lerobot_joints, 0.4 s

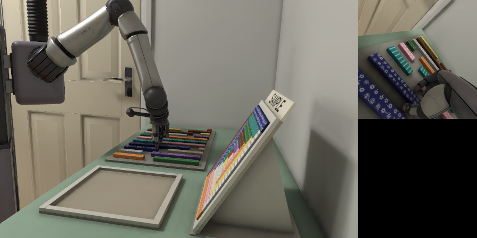R joints 135 17 -31 113 -104 50 28, 404 -284 24, 0 0 -100, 62 78 0, 18, tips 12 18 105, 13 61 105, 5 37 63, -9 34 55. Torso joints 720. Base. Camera 18 -1165 302, 46 87 -19, 89 -46 3
{"j1.pos": 134.6, "j2.pos": 16.7, "j3.pos": -31.1, "j4.pos": 113.0, "j5.pos": -103.6, "j6.pos": 49.9, "j7.pos": 28.2, "grip.pos": 23, "thumb_x.pos": 12.2, "thumb_y.pos": 17.7, "thumb_z.pos": 104.7, "index_x.pos": 12.5, "index_y.pos": 61.1, "index_z.pos": 105.0, "middle_x.pos": 5.1, "middle_y.pos": 36.6, "middle_z.pos": 62.7, "ring_x.pos": -8.5, "ring_y.pos": 34.0, "ring_z.pos": 55.4, "t1.pos": 719.8, "forward.pos": 0.0, "left.pos": 0.0, "turn_left.pos": 0.0}

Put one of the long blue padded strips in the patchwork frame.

{"j1.pos": 133.7, "j2.pos": 18.2, "j3.pos": -30.1, "j4.pos": 112.3, "j5.pos": -103.7, "j6.pos": 48.8, "j7.pos": 27.6, "grip.pos": 24, "thumb_x.pos": 12.1, "thumb_y.pos": 17.2, "thumb_z.pos": 104.2, "index_x.pos": 12.3, "index_y.pos": 61.3, "index_z.pos": 105.0, "middle_x.pos": 5.1, "middle_y.pos": 36.8, "middle_z.pos": 63.1, "ring_x.pos": -8.5, "ring_y.pos": 33.3, "ring_z.pos": 55.1, "t1.pos": 719.2, "forward.pos": 0.0, "left.pos": 0.0, "turn_left.pos": 0.0}
